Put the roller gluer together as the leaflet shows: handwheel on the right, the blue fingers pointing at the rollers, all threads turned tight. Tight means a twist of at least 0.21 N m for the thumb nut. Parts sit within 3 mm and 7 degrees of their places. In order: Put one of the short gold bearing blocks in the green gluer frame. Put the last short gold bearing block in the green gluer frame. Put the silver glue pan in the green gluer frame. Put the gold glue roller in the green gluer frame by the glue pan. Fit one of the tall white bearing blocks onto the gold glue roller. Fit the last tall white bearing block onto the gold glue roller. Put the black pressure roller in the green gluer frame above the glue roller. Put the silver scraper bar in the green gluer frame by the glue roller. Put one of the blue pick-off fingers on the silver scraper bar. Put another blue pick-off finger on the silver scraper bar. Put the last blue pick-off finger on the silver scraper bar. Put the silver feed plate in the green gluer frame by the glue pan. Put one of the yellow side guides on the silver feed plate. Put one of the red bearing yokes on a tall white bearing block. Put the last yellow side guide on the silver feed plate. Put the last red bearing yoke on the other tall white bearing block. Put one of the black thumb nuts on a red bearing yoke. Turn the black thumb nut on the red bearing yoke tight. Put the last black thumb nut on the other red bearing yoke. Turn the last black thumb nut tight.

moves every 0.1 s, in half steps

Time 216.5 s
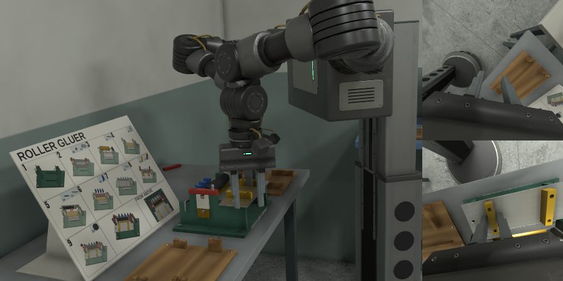C512 R521611595500600500462500407022e481514631 L512589488500600500400500496038e551500447

hold
hold
R501482503
R499460504500502500500
R495440509500508500500
R492434516500518500514
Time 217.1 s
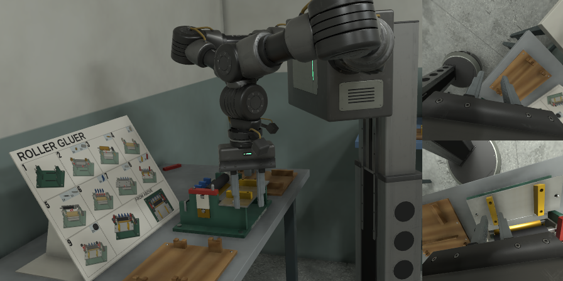C512 R521602596500600500458500409022e481507632 L512589488500600500400500496038e551500447

R487448529500532500500
R480472542500544500500
R472488553500556500500
R466496562500566500500
R464500568500574500500e488492583
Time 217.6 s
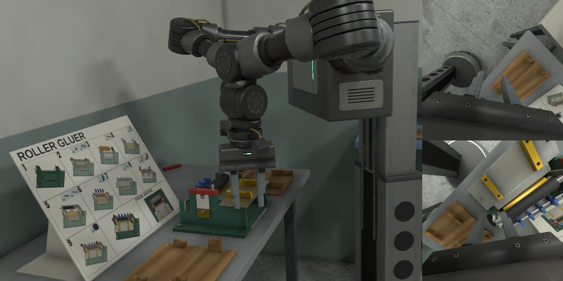C512 R514596609500600499420499440036e478500648 L512589488500600500400500496038e551500447

R463500571500578500500e492490589
R463500571500578500500
R465500572500578500500
R463500571500578500500
R463500571500578500500
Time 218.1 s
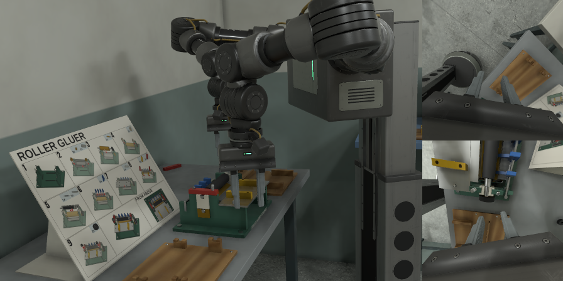C512 R504596629499600499400500510036e478499674 L512589488500600500400500496038e551500447

R463498571500578500500e520492591
R463498571502578501500
R463498571502578501500
R463500571500578500500
R463500571500578500500
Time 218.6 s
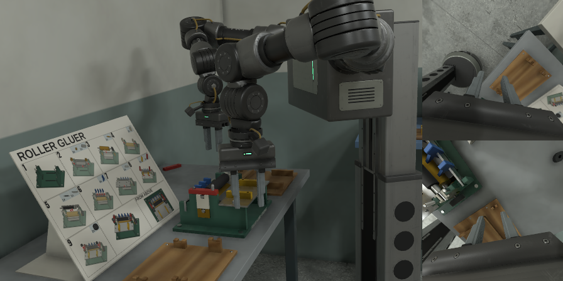C512 R494596648499600500433500574036e484498699 L512589488500600500400500496038e551500447

R462500573500580500500e540498581
R463500571500578500500e541496573
R463498571500578500500
R463498571502578501500
R463500571502578501500
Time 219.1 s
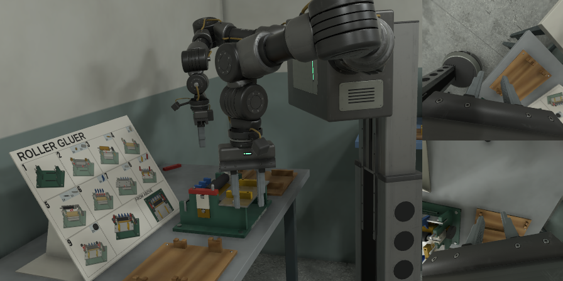C512 R484596668500600500500500600036e496499719 L512589488500600500400500496038e551500447

R463500571500578500500
R463500571500578500500
R463498571502578501500e534500536
R463498571502578501500
R463498571500578500500
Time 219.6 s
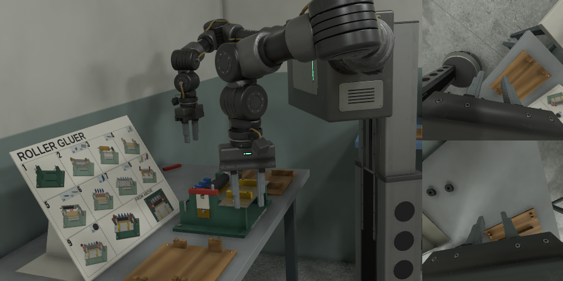C512 R474595687500600500568500574036e506501731 L512589488500600500400500496038e551501447

R463500570500578500500
R463500571502578501500
R462500573502578501500e516504514
R463500571500578500500e513502511
R462500569502578501500
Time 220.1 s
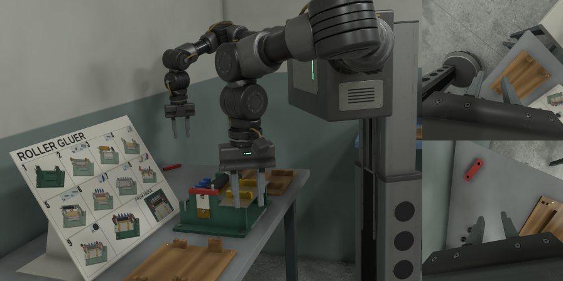C512 R464595707501600500600500509036e512503736 L512589488500600500400500496038e551500447

R463500570502578501500
R463498570502576501500
R464500568500574500500
R466506562500570500500
R470526557502564501500
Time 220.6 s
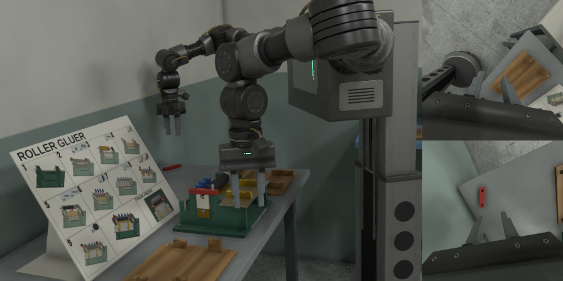C512 R455596725501600499582499443036e511506736 L512589488500600500400500496038e551500447

R474548552502556501500
R480572537502540501500e477534483
R486588520501522503500
R495590509499510502500
R499582502500502500500
